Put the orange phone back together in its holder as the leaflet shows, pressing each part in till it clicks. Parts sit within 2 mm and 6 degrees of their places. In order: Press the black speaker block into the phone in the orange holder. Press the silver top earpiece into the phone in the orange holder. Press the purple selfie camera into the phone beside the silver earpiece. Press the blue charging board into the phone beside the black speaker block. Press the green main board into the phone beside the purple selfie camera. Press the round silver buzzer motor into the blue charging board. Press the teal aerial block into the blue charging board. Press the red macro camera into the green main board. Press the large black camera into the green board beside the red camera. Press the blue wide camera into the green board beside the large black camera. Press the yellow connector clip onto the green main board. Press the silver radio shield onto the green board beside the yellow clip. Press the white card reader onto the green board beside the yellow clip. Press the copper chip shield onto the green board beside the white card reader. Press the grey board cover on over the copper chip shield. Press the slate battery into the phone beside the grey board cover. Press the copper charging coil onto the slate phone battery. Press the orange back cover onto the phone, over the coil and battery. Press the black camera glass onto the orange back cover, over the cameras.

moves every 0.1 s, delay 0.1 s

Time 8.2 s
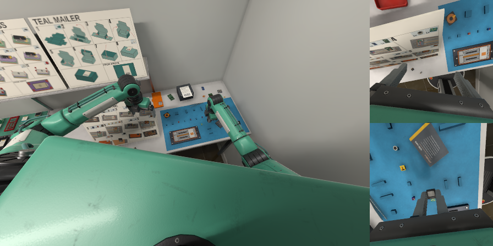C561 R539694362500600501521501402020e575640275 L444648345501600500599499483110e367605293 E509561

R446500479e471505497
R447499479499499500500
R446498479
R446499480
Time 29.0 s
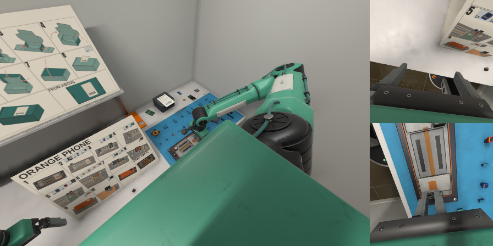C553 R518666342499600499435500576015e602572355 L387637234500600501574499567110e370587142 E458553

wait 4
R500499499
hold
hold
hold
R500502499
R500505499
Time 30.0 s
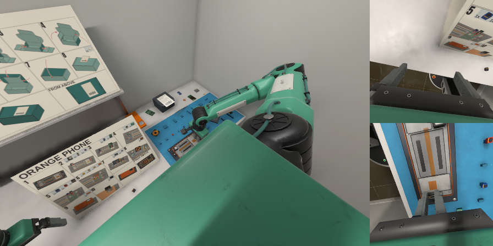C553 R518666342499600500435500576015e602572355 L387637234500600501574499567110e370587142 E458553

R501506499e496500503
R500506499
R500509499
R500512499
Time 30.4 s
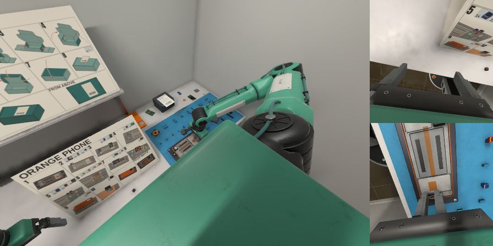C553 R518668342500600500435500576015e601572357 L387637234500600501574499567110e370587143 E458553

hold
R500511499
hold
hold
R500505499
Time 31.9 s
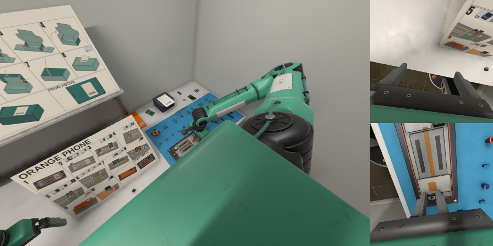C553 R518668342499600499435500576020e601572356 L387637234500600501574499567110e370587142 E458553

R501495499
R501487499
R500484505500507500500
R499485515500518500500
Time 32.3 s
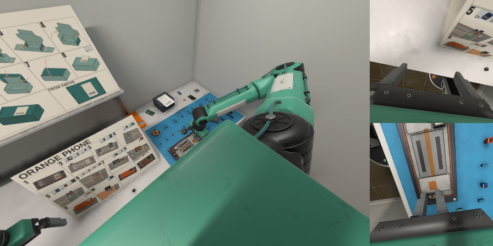C553 R518665341499600499435500576020e602571356 L387637234501600501574499567110e370587142 E458553

R499488524500526500500
R500492528500532500500
R500495530500535500500
R499496531500535500500
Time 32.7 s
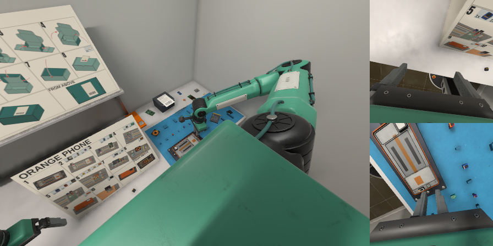C553 R518660353499600499474500597020e604568355 L387637234501600501574499567110e370587142 E458553

R499497530501535500500
R499497530501535500500
R499497530500535500500
R499498530500535500500
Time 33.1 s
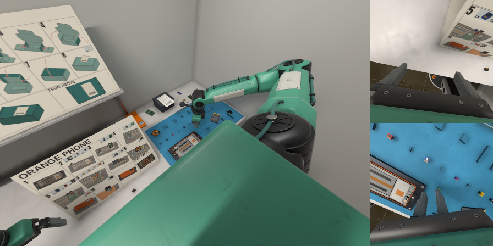C553 R517659367499600500529500596020e603568355 L387637234500600501574499567110e370587142 E458553

R499499529500534500500e493500505
R500500527500531500500e494498505
R500501522501525500500
R500505513500516500500
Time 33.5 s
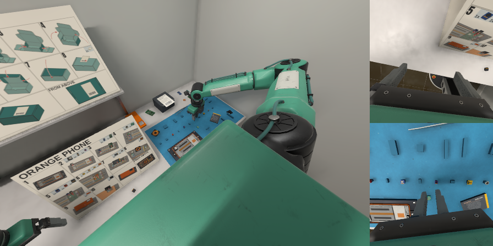C553 R517659378499600500567501574020e601568357 L387637234500600501574499567110e370587142 E458553

R500505506500508500500
R501503501
R501500499
hold
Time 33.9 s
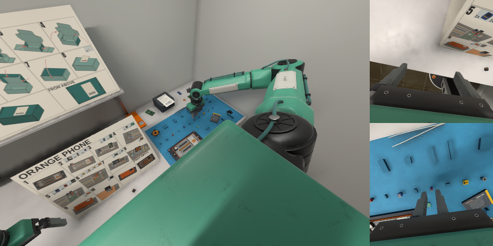C553 R517661382499600500578501562020e599569357 L387637234500600501574499567110e370587142 E458553

hold
hold
R500506499
R500513500
R500514500
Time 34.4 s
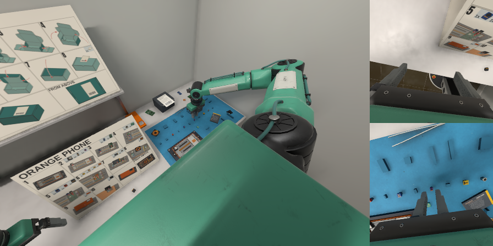C553 R517662382499600500578501562020e599570358 L387637234500600501574499567110e370587142 E458553

R500512499
R500510499501500500500
R500508499
R500504499
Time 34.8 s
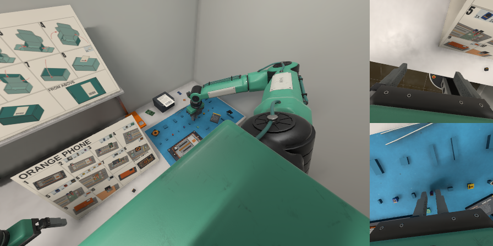C553 R516668382499600500578500562020e597572358 L387637234500600501574499567110e370587142 E458553

hold
hold
hold
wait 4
R500499500500500500480
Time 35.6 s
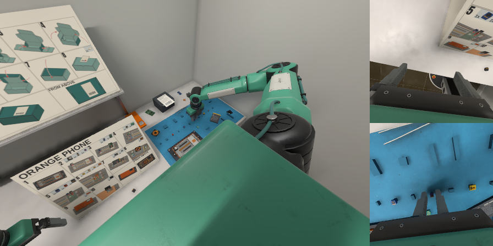C553 R516669382499600500578500562020e597572359 L387637234500600501574499567110e370587142 E458553

hold
hold
hold
R501494499
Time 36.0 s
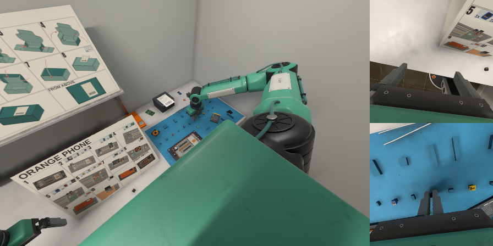C553 R516669382499600500578500562007e597572359 L387637234500600501574499567110e370587142 E458553

R501485498
R500479488
R499479471500499500500
R499485455
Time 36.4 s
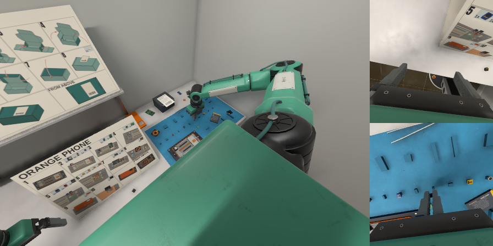C553 R516662378499600501578500562007e599570357 L387637234500600501574499567110e370587142 E458553

R499492444499499500500
R499499443499499500500
R500504450500499500500
R500508463
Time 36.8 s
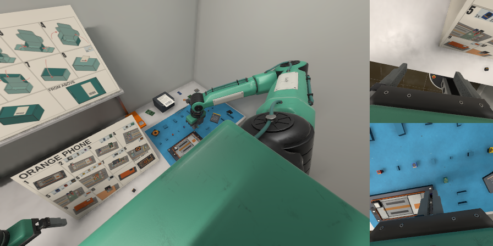C553 R516660353499600501577500564007e602570356 L387637234501600501574499567110e370587142 E458553

R500511479
R500510491
R500505496
hold
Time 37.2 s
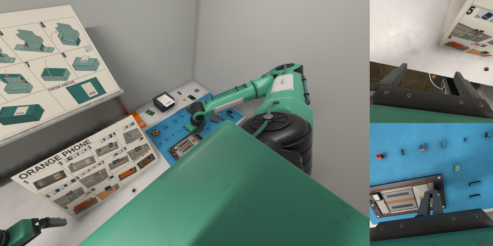C553 R515664348499600501577500564007e601572356 L387637234501600501574499567110e370587142 E458553

hold
hold
R501503500499499500500
R501507500
R501507500
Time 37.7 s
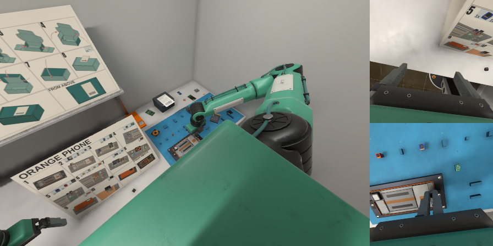C553 R516666348499600500576501565007e601573356 L387637234500600501574499567110e370587142 E458553

R501506500
R501507499
R501507499
R500507499
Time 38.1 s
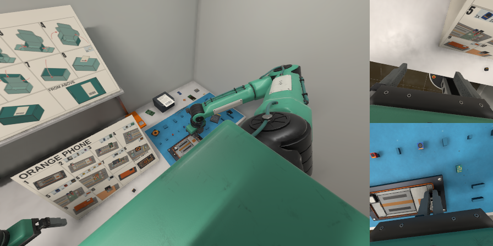C553 R516668348499600500576501565007e600574356 L387637234500600501574499567110e370587142 E458553

hold
hold
hold
R500503499500499500500
R500500499
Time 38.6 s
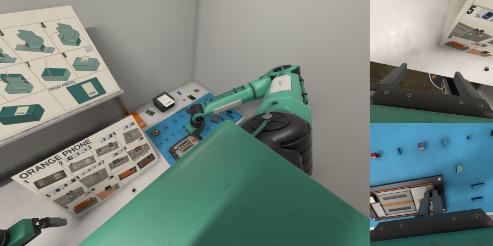C553 R516668348500600500576500565007e600574357 L387637234501600501574499567110e370587143 E458553

R500498499
hold
hold
hold
hold
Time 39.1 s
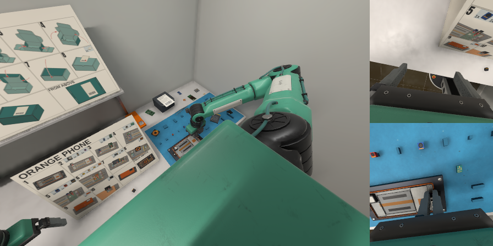C553 R516667348500600500576500565007e600574356 L387637234500600501574499567110e370587142 E458553

R500497499500500500510
R500497499500500500505
hold
hold
R501496500
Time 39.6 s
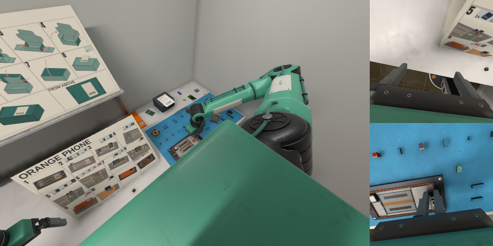C553 R516667348500600500576500565012e600574356 L387637234500600501574499567110e370587142 E458553

R500488501
R498483510500501501500e501492500
R493485527501501501500e499492503
R489491542502500502508e494496505
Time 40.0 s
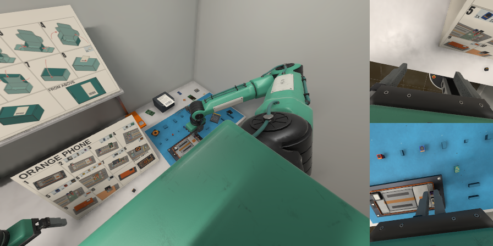C553 R515663350499600500576501565012e601572356 L387637234500600501574499567110e370587142 E458553

R486496551503500502500
R486498555504501503500
R485498556504501503500
R485498556503501503500
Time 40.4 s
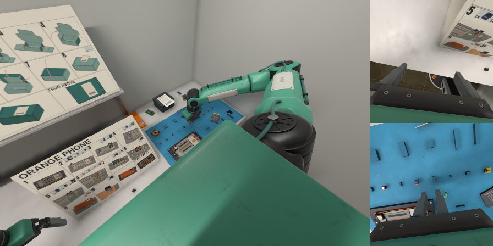C553 R509660371496600504577501564020e598571358 L387637234501600501574499567110e370587142 E458553

R485499557504500503500
R486499556504500503500
R485498556504501503500e476505511
R485499556504501502500e472505512
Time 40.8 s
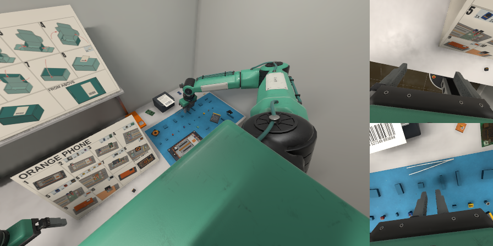C553 R502660400491599508577501564020e587574364 L387637234500600501574499567110e370587142 E458553

R485499556504501502500e469507512
R485499557504501503500
R485498556504500503500
R485498556504500503500
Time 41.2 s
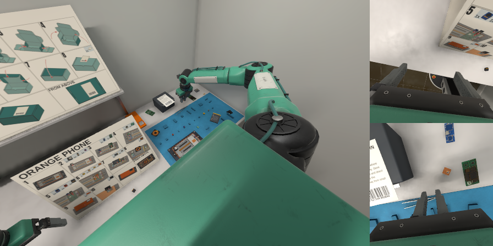C553 R496660422488599513578501563020e577577367 L387637234500600501574499567110e370587142 E458553

R485498556505501502500
R486499551504501502500
R488501542504501502500
R492504531
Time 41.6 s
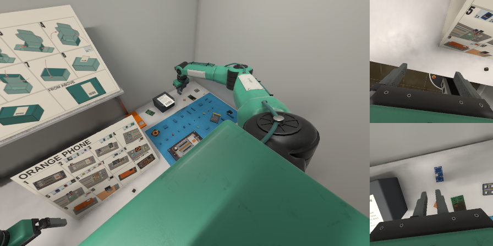C553 R489660446485597517578501562020e559581371 L387637234500600501574499567110e370587142 E458553

R496506518
R498506508502500500500
R500503502
hold
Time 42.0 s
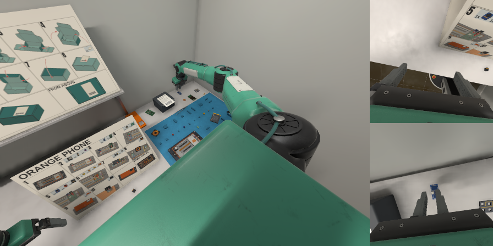C553 R487663456484597520579501562020e547584371 L387637234500600501574499567110e370587142 E458553

hold
hold
R500506499
R500512499500500501500
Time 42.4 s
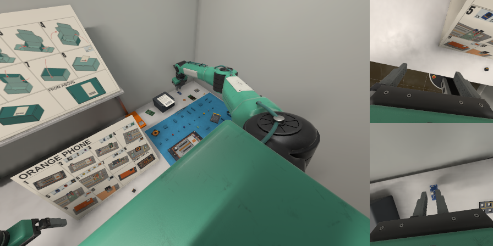C553 R487663456484597520579500562020e547584371 L387637234500600501574499567110e370587142 E458553

R500513498
R501511499
R500510499
R500508499
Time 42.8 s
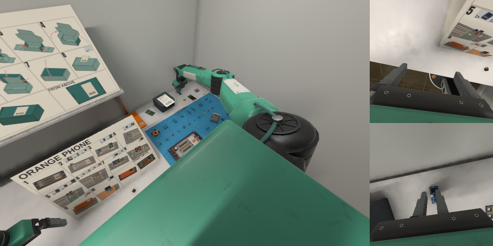C553 R486670456483596520579501562020e543588370 L387637234500600501574499567110e370587142 E458553

R500504498
R501500499
R502499499
Re496497501
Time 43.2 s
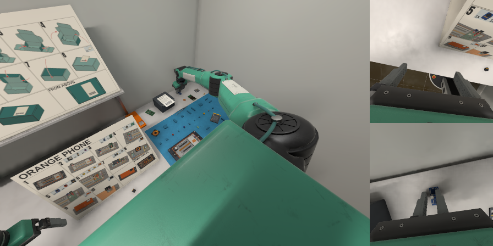C553 R486671456483596520579501562020e542589369 L387637234500600501574499567110e370587142 E458553

hold
hold
R500499499500500500480
hold
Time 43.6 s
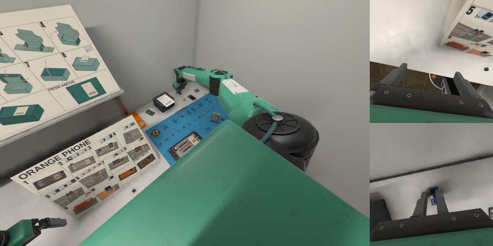C553 R486671456483596520579501562020e543588370 L387637234501600501574499567110e370587142 E458553

hold
hold
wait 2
R501490498
R501480498
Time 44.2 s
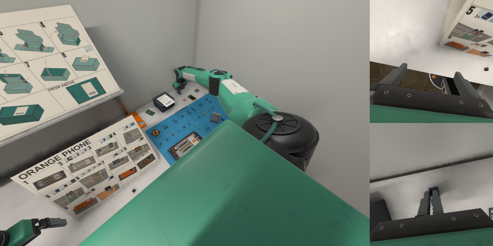C553 R486671456483596520579501562007e542588370 L387637234500600501574499567110e370587142 E458553

R501469497
R500460493
R501457481
R501460467
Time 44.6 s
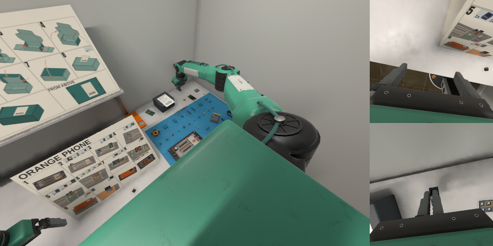C553 R486659455483596521579501562007e550582371 L387637234501600501574499567110e370587142 E458553

R502473454e540483498
R502487445499499500500e537488495
R502497442e534494492
R501500441e529496492
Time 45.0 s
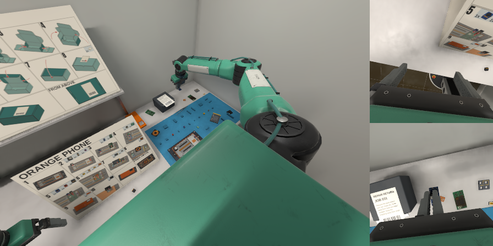C553 R487647437483596521578500562007e569574370 L387637234500600501574499567110e370587142 E458553

R501501441e523497493
R501500441499499500500e520498493
R502500442e518498493
R502500442e515498494
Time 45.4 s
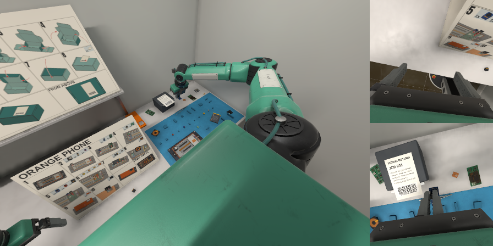C553 R487646411483596521578500563007e581572367 L387637234501600501574499567110e370587142 E458553

R502500441e511500495
R501500441e508501496
R501500442e505503497
R501501441499499500500e503504498
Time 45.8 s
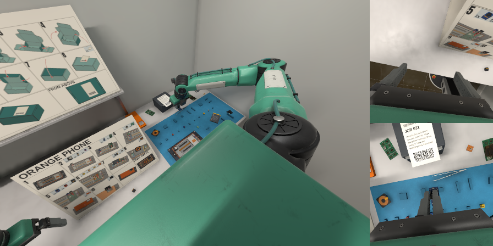C553 R488646386483596521578500563007e588572364 L387637234501600501574499567110e370587142 E458553

R502500441e498503500
R502500442e496506501
R502500442e492510502
R502500442
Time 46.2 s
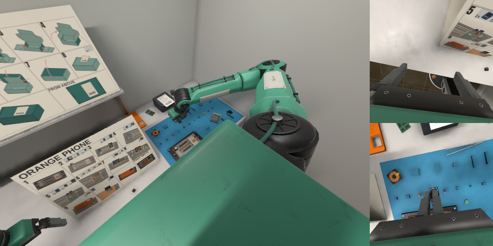C553 R489646357483596520577501563007e587574364 L387637234501600501574499567110e370587142 E458553

R502500442500499500500
R502503443
R502512446
R502522453
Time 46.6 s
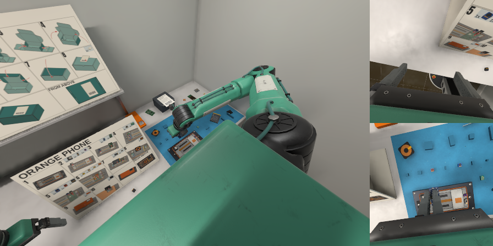C553 R489647335482596520577501564007e581580365 L387637234501600501574499567110e370587142 E458553

R501528468e480525498
R501531482
R502525493500499500500
R502518497
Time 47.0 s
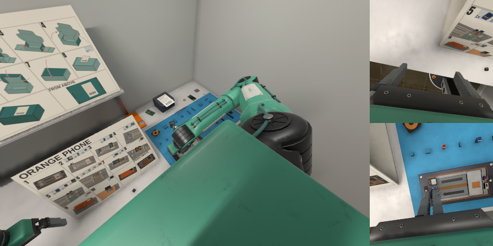C553 R490660320483596520577501564007e573593364 L387637234501600501574499567110e370587142 E458553

R501508499
hold
hold
R500504501
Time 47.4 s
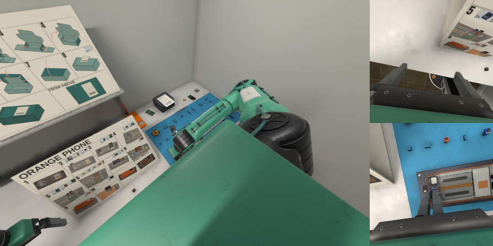C553 R490664320482596520577501564007e573594363 L387637234501600501574499567110e370587142 E458553

R501508501499501500500
R501508500
R501507500
R500507500
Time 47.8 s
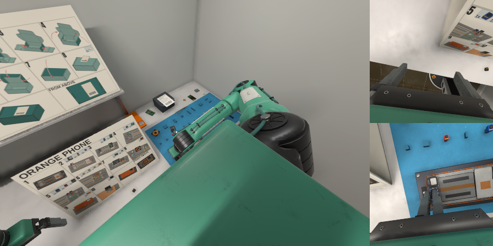C553 R490667320483597519577501564007e573595363 L387637234501600501574499567110e370587142 E458553

R500509501
hold
hold
hold
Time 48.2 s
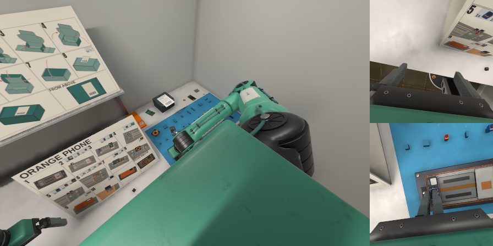C553 R489667321482596520577501564007e573596363 L387637234501600501574499567110e370587143 E458553

hold
R500504500
R500500499
R500499499
R500498499
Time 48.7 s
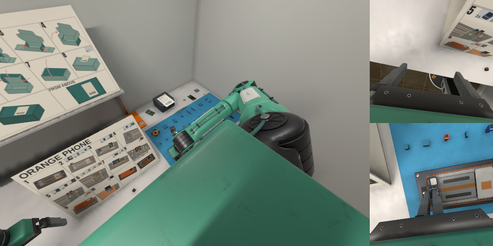C553 R489667320483597519577501564007e573596363 L387637234501600501574499567110e370587143 E458553

hold
hold
hold
R500500500
R500500500500500500510
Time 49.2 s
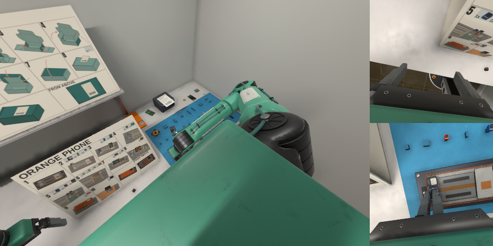C553 R490667320483597519577501564007e573596362 L387637234500600501574499567110e370587142 E458553

R500500499500500500505
hold
hold
hold
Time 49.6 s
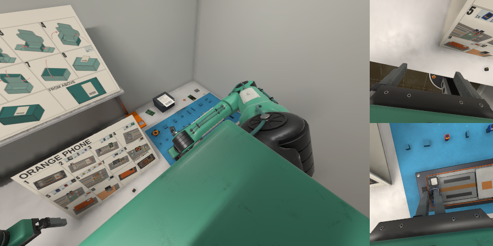C553 R489667320483597519577501564012e573596362 L387637234501600501574499567110e370587142 E458553

R501499500
R501498500
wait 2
R501499499500500501488
hold
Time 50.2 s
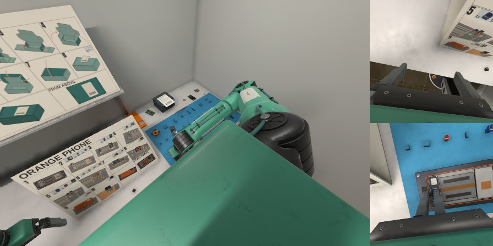C553 R489666320483597519577501564012e573596363 L387637234501600501574499567110e370587142 E458553

R500500499
R500500499
hold
hold
R500502499
